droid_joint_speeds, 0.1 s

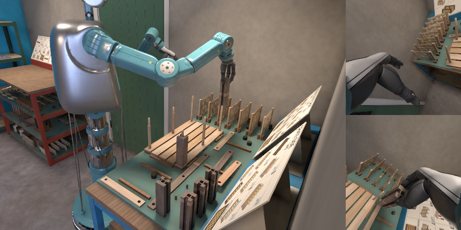R joints 65 38 -28 67 60 -82 -17, 614 -344 341, 0 0 -100, 90 43 0, 24, tips 15 25 124, 21 63 125, 4 65 125. L joints 50 7 -42 113 13 -115 46, 471 53 325, 0 0 -100, -100 1 0, 96, tips 15 12 123, 21 -106 124, 4 -106 125. Torso joints 421. Base. Camera -56 -1232 655, 36 83 -43, 92 -39 2

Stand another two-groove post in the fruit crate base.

[0.20, -0.32, -0.10, -0.39, -0.07, 0.08, -0.12, 0.91, 0.000, 0.000, 0.000, 0.000, 0.000, 0.000, 0.000, 0.000, 0.000, 0.00, 0.00, 0.00, 0.00, 0.00, 0.00, 0.00, 0.00, 0.000, 0.000, 0.000, 0.000, 0.000, 0.000, 0.000, 0.000, 0.000, 0.000, 0.000, 0.000, 0.00]
